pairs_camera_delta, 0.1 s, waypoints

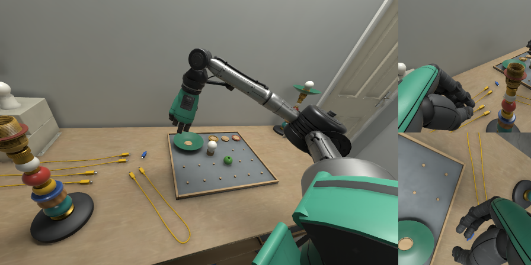R -52 -34 516, -24 29 93, -24 91 -35, 20, tips 15 30 124, 23 64 126, 6 64 125, -10 41 66, -22 39 60. L -477 1 154, 46 61 65, -5 74 -67, 0, tips 14 -43 124, 22 -52 126, 4 -52 125, -12 -51 122, -28 -53 109. Base. Head -41 24. Camera 474, 15 -82 -55

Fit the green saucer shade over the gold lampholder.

R: position x=+30 y=+34 z=+63 rotation rx=+9.0 ry=-5.8 rz=-14.6 thumb thumb_x=+0 thumb_y=+0 thumb_z=+0 index index_x=+0 index_y=+1 index_z=+0 middle middle_x=+0 middle_y=+0 middle_z=+0 ring ring_x=+0 ring_y=+0 ring_z=+0 little little_x=+0 little_y=+0 little_z=+0 | L: position x=+0 y=+0 z=+0 rotation rx=+0.7 ry=-0.5 rz=+0.3 thumb thumb_x=+1 thumb_y=-3 thumb_z=-1 index index_x=+0 index_y=+3 index_z=-1 middle middle_x=+0 middle_y=+0 middle_z=+0 ring ring_x=+0 ring_y=-1 ring_z=+0 little little_x=+0 little_y=+0 little_z=+0 | base forward=+0 left=+0 turn_left=+0.0 | head pan=+0.8 tilt=-0.2
